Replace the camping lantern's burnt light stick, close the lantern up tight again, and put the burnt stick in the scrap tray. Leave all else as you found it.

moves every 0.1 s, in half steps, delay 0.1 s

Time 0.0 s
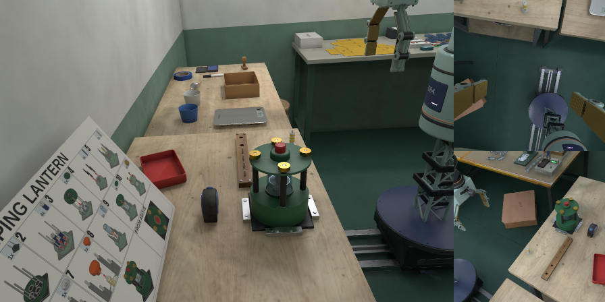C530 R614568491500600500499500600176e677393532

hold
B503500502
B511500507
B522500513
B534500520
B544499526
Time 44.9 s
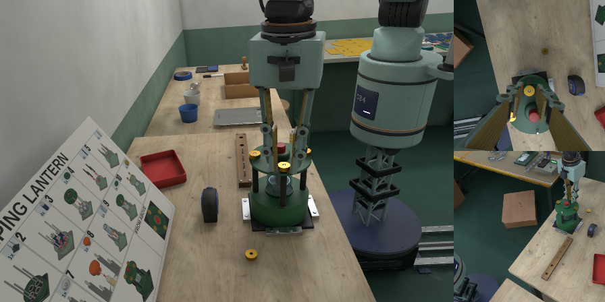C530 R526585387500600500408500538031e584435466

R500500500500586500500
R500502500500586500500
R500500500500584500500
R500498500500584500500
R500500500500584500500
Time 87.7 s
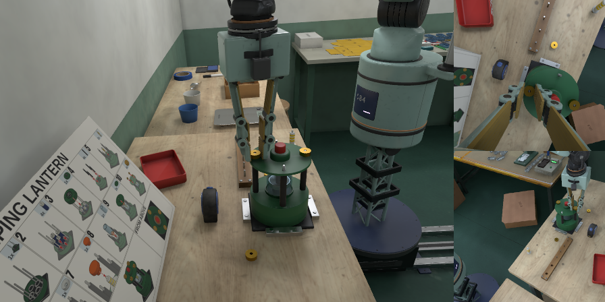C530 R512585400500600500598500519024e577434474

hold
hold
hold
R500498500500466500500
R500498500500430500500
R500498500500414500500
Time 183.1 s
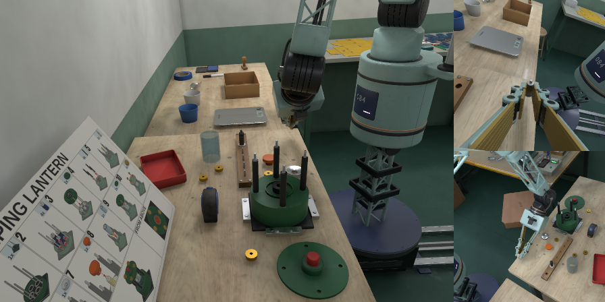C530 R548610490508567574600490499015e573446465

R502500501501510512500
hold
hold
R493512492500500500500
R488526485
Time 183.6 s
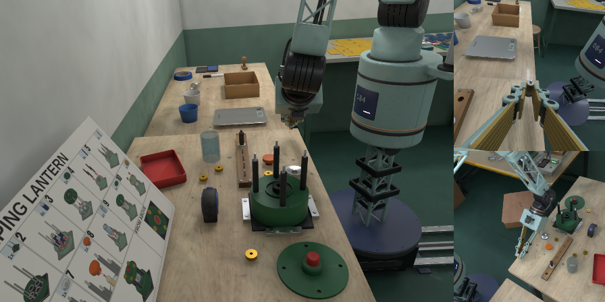C530 R547610489507567574600500490015e573446465

R489536486
R496534491
R499522497
hold
hold
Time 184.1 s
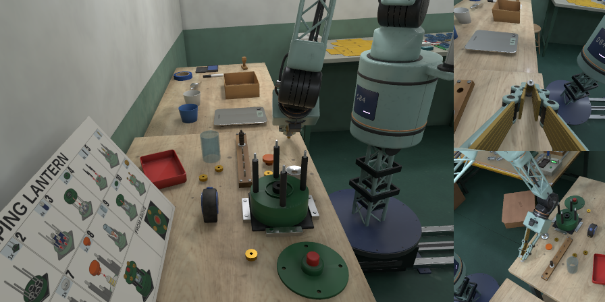C530 R546617487508567574600500490015e570452461

hold
hold
R500504500
R500508500
R500510500
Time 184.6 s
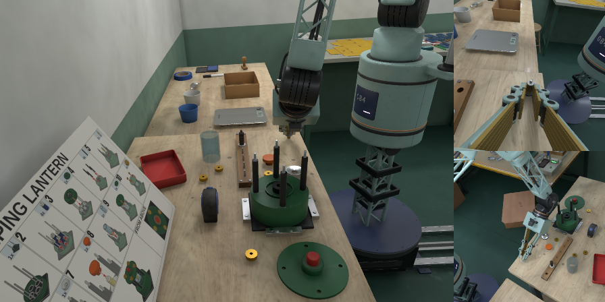C530 R546617487508567574600500490015e570452461

R500508500
hold
R500500500
hold
hold
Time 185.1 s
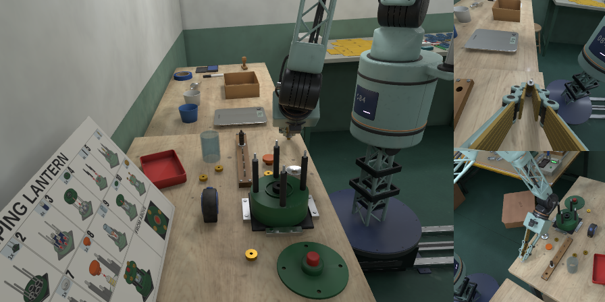C530 R546618487507567574600500490015e570453461

hold
hold
hold
R500500500500500500527
hold
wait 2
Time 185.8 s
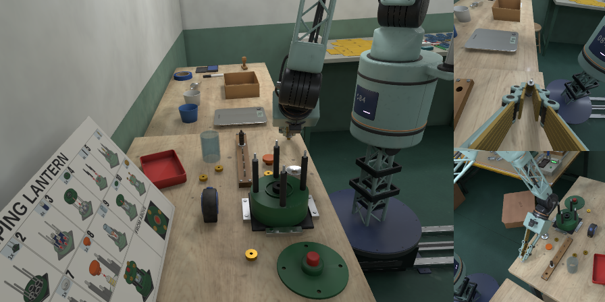C530 R546618487508567574600500490028e570453461

hold
hold
R500496496
R499484484
R498472470
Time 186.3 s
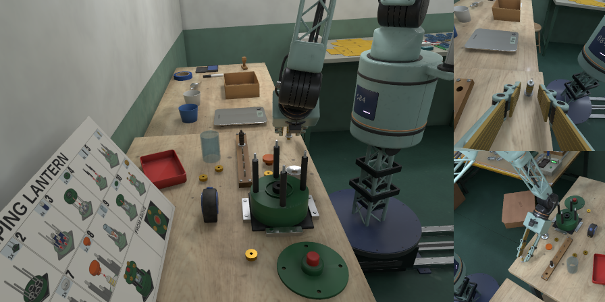C530 R546617487508567574600500490042e570453461

R497464462
R497464467497500501500
R498468479487500503500
R497468487476502503500
R498466495467502503500
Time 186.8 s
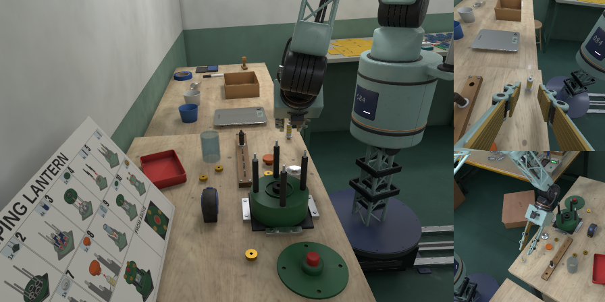C530 R545609479506571570600500491042e575447463

R500464500462500503500
R503464508461500502500
R503470517458500503500
R501484525458502503500
R503494533460502504500
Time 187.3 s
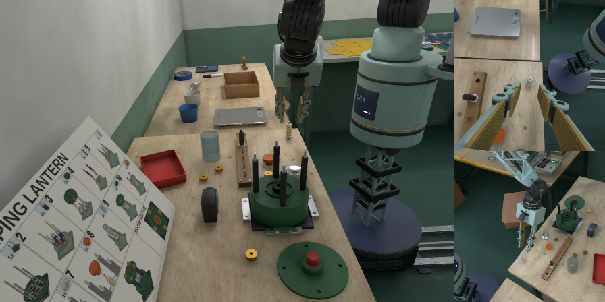C530 R546601481503590543600501491042e581423483

R502502535461500502500
R504504536461500502500
R503504533461500502500
R503504529465500502500
R502504523475500501500
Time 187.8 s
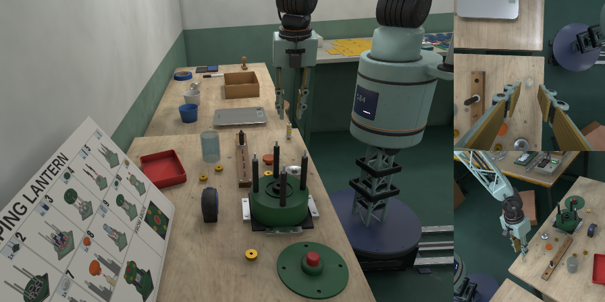C530 R547602490500600507600501491042e582408510

R499502515484502501500
hold
R501500503498500499500
hold
hold
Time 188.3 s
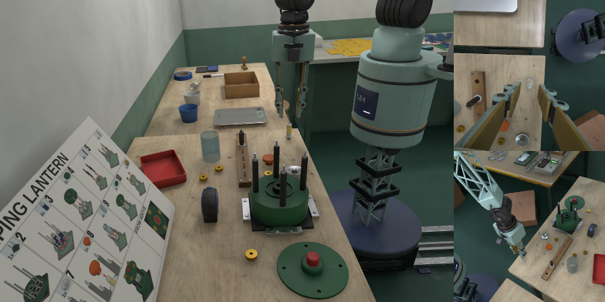C530 R547602492500600500600500490042e580407515

hold
R501514498
R501530498
R501546498
R500550500
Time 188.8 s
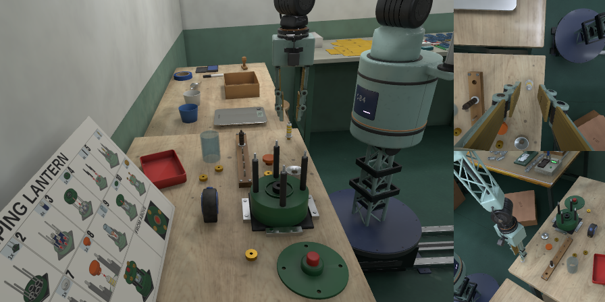C530 R547608492500600500599500490042e576410512

R500548500
R498542499
R500530500
R502522501
R502512501
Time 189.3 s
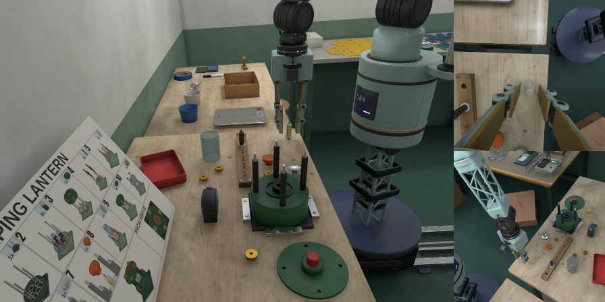C530 R547617492500600500599500490042e570417507

hold
hold
R500500500500500500467
hold
R500500500
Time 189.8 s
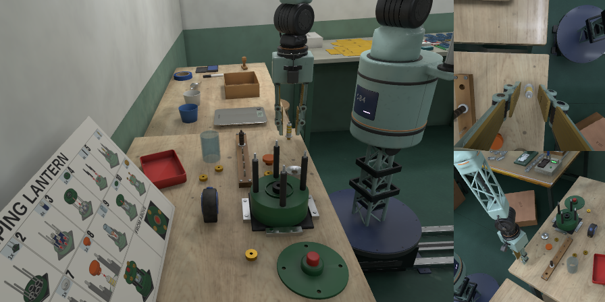C530 R547618492500600500599500490041e568418506

hold
hold
hold
hold
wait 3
R500480500500498500500
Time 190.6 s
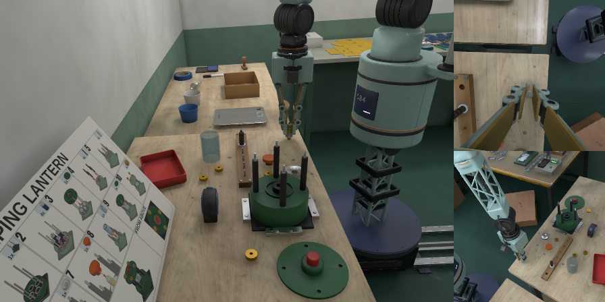C530 R547618492500600500599500490014e568418506

R500456500500496500500
R500422500500490500500
R500404500500484500500
R501390498501478498500
R498386495501476498500
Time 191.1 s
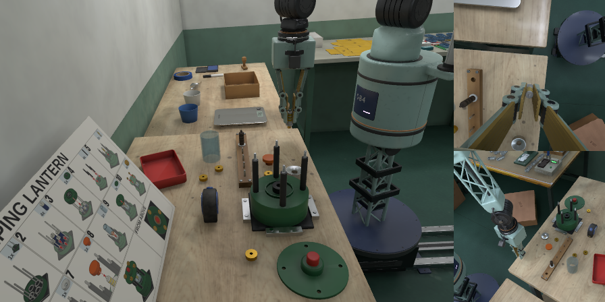C530 R547604492499600500600501497014e579408513

R495388479501478498500
R492396462501478498500
R485412436501478498500
R478430415501476498500
R475450400501476498500
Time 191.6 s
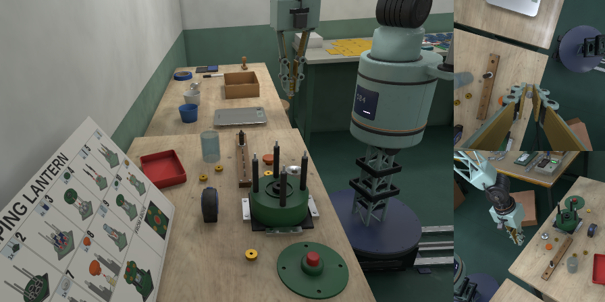C530 R545575483499600500598501519014e600394522

R475466391500476500500
R472482387497478501500
R473490385496478500500
R473498385496478500500
R473500385496476500500
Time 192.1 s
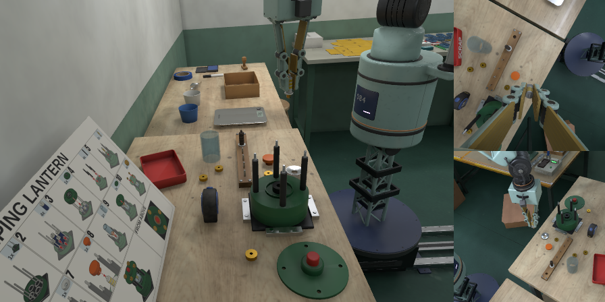C530 R538568455500600502593499538014e598400508

R473502385496476500500
R472504384496478500500
R472504384496478503500
R472504383496478503500
R473502385496478503500
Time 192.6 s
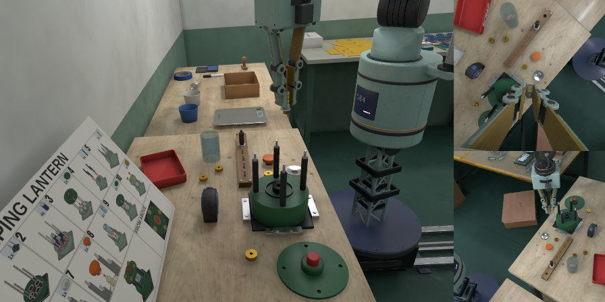C530 R532568426501600502583498556014e592411491

R474506388495476502500
R477520401495478502500
R481540418495482502500
R487570451495488502500
R493594478495492502500
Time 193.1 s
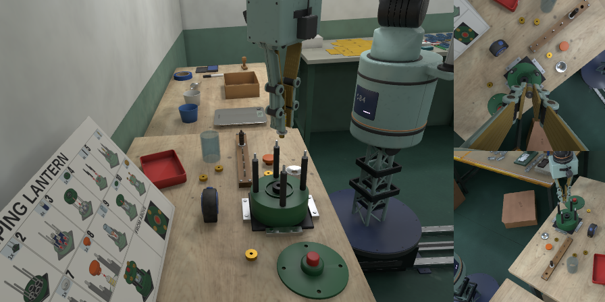C530 R526573401501600502572498570014e587425476

R497604496
R501596503
R501574503
R502550501
R500524500
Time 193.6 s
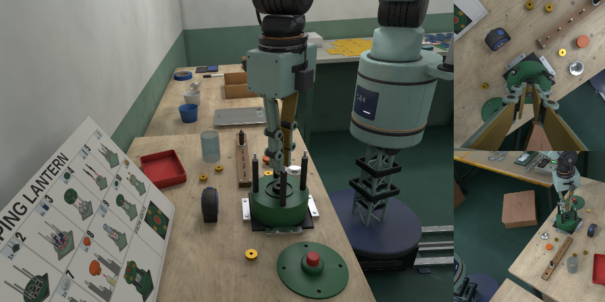C530 R526595400500600500570500571014e581434470

hold
hold
hold
R500504500
R500508500
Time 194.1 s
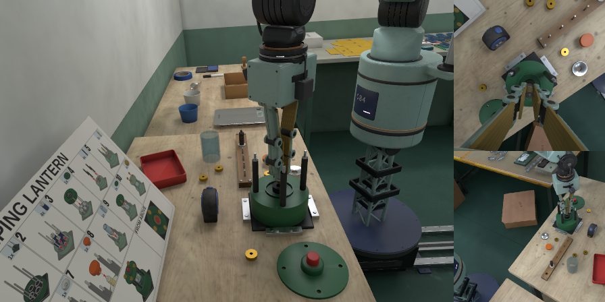C530 R526597400500600500570500571014e581434470

R500512500
R500512500
R500512500
R500512500
R500512500
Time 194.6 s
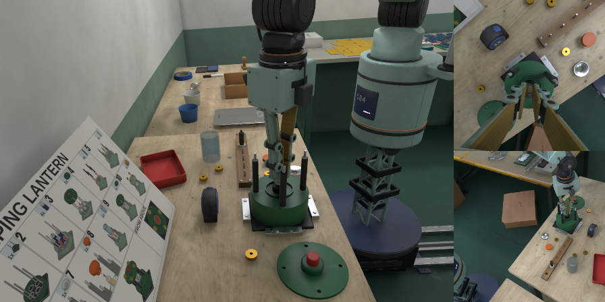C530 R526600400500600500570500571014e580436469

R500512500
R500508500
hold
hold
R500500500500500500521
hold
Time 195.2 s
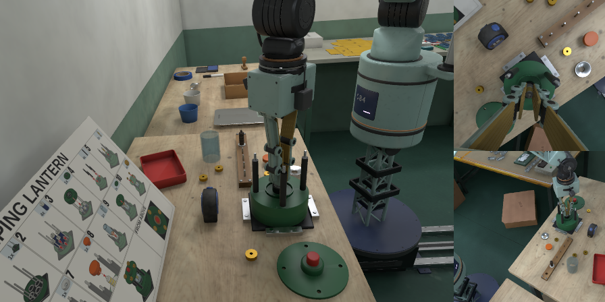C530 R526602400500600500570500571014e580437468

hold
hold
hold
hold
R500490500
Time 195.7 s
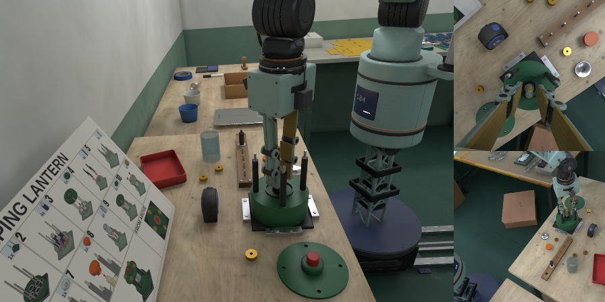C530 R526602400500600500570500571036e580437468

R500470500
R500440500
R500414500
R500402504
R503402508
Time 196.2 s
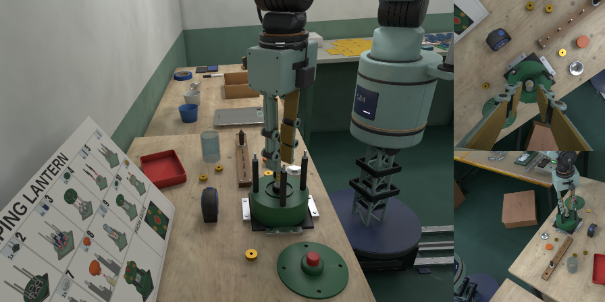C530 R526586401499600499570501571036e584428474

R513424531503500499526
R527454561
R538482589
R542500602
R544520603
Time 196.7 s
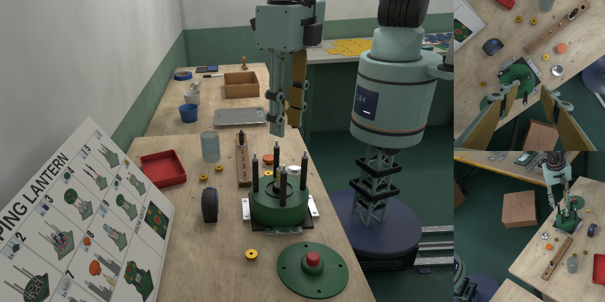C530 R532575417499600499570501571062e592414487

R543536601
R538556589
R532576575
R523596552
R514608530
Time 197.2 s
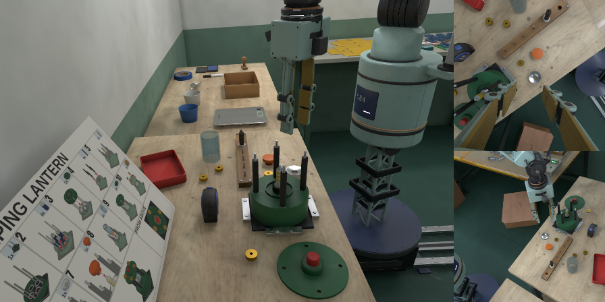C530 R541591438499600499570501571062e590412491

R506610514
R502610505
R501594503
R500568500
R500538500
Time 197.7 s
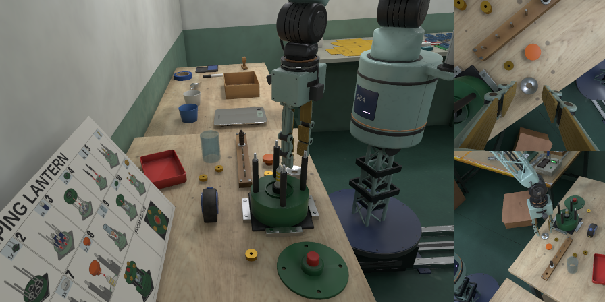C530 R542616440500600501570499571062e579427480

R500516500
hold
hold
R500510500
R500522500
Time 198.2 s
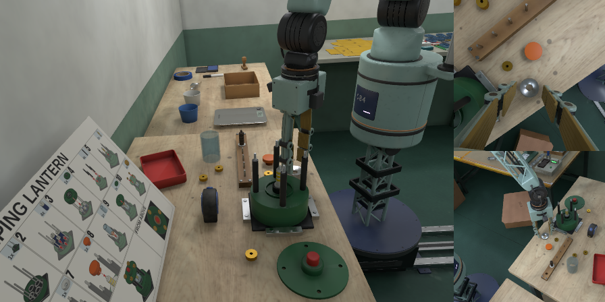C530 R542618440500600500570500571062e578429479

R500528500
R500524500
R502514501
R500506500
hold
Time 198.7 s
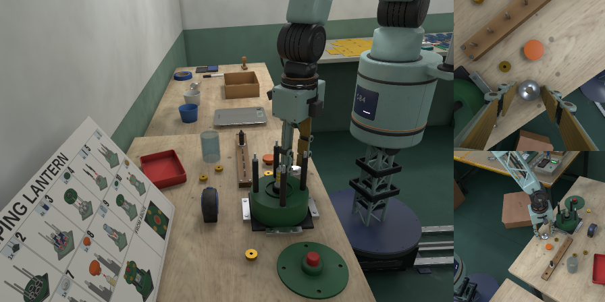C530 R542623440500600501570500571062e576432476

R500498500500500500480
R500500500
hold
hold
hold
hold
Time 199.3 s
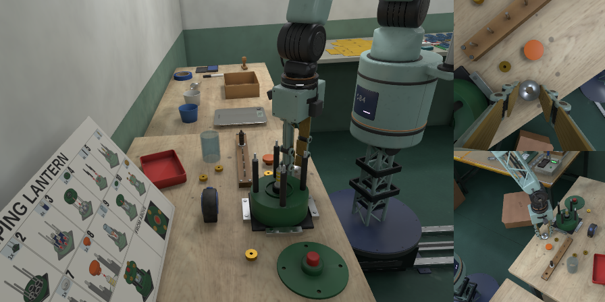C530 R542623440500600500570500571047e576432476

hold
R500500500500500500493
hold
hold
R500500500500500500504
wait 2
R500482500
R500460500
R500428500
R500408500
R500394500
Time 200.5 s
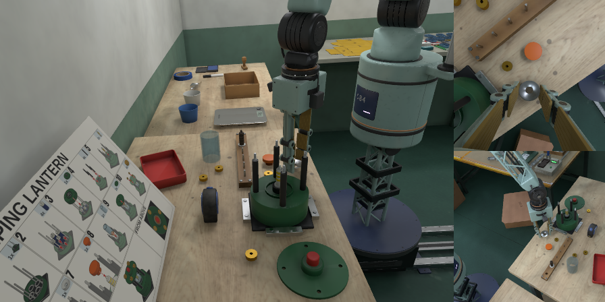C530 R542616440499600500570500571047e580426480

R499390497
R496394487501500498500
R489396474
R479408453
R471422434
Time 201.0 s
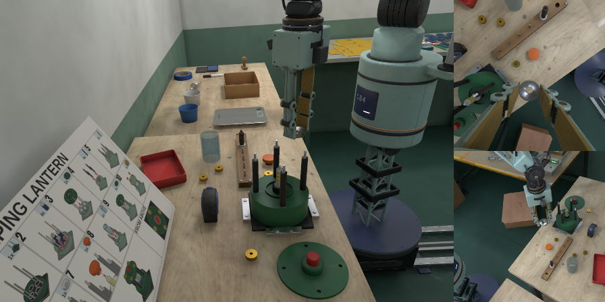C530 R541588437499600500570501571047e591411492

R465444415
R461462404
R458480398
R458494398
R461512406
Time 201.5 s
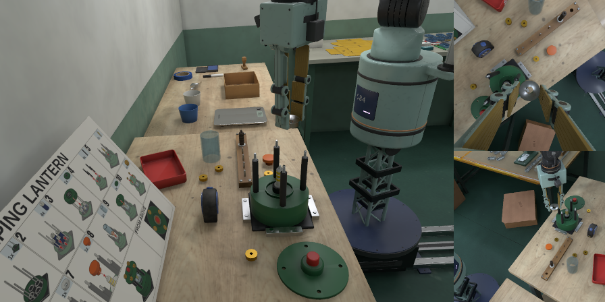C530 R532574414501600502570498571047e590418483

R467532420
R479554449
R489570477
R498564495
R500546500
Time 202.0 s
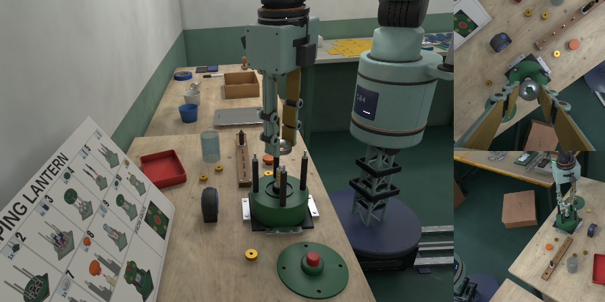C530 R526585400501600501570499571047e584429473

R501522498
hold
hold
hold
R500504500
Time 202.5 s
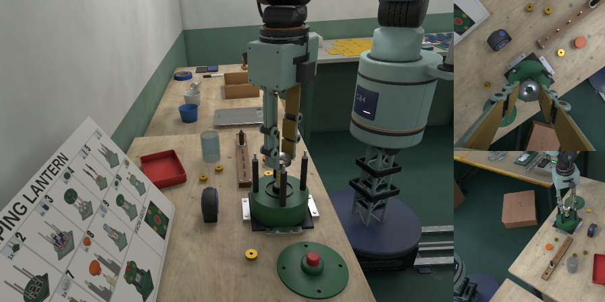C530 R526589400500600500570500571047e583430472

R500508500
R500512500
R500514500
R500512500
R500512500
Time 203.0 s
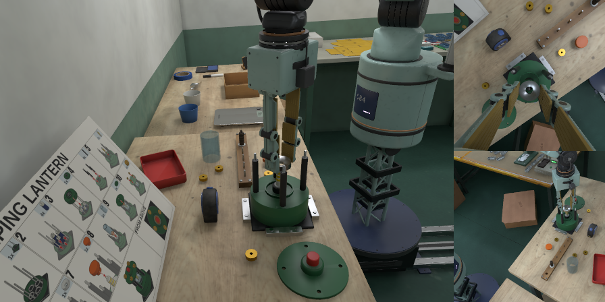C530 R526591400500600500570500571047e583432471

R500512500
R500512500
R500510500
R500510500
R500512500
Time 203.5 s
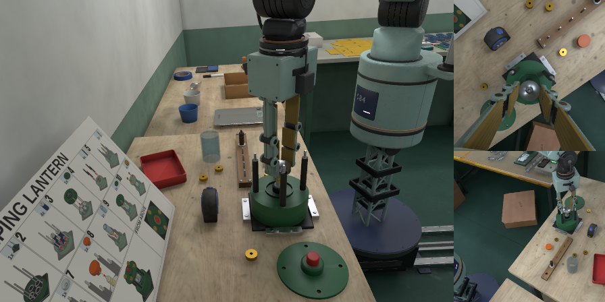C530 R526594400500600500570500571047e582433470

R500512500
R500512500
R500512500
R500514500
R500512500
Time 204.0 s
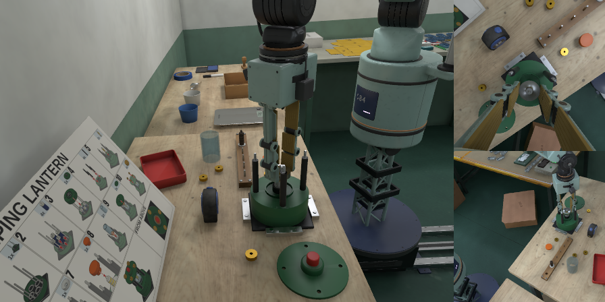C530 R526598400500600500570500571047e581435469

R500512500
R500512500
R500512500
R500512500
R500510500
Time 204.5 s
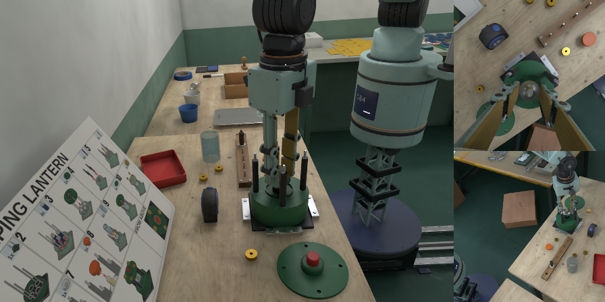C530 R526601400500600500570500571047e580436468

R500512500
R500512500
R500512500
R500508500
hold
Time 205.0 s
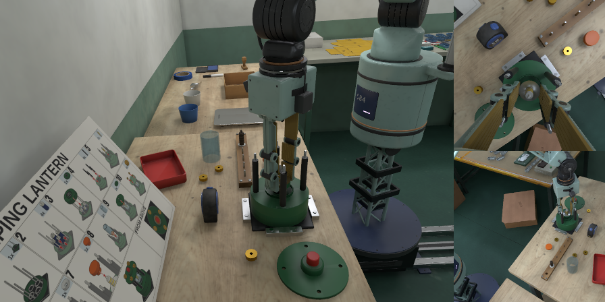C530 R526604400500600500570500571047e579438467

R500502500
hold
hold
R500502500500500500515
hold
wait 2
